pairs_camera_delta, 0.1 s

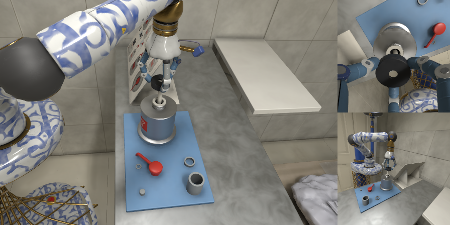R -23 -89 696, -9 71 70, -72 44 -54, 48, tips 0 -33 146, 28 16 146, -27 16 146. Base. Camera 644, 9 -72 -69

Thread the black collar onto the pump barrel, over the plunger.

position x=+0 y=+5 z=+4 rotation rx=+0.3 ry=+0.2 rz=+0.0 grip=-15 thumb thumb_x=+0 thumb_y=+9 thumb_z=-3 index index_x=-13 index_y=-7 index_z=-5 middle middle_x=+13 middle_y=-7 middle_z=-5 | base forward=+0 left=+0 turn_left=+0.0
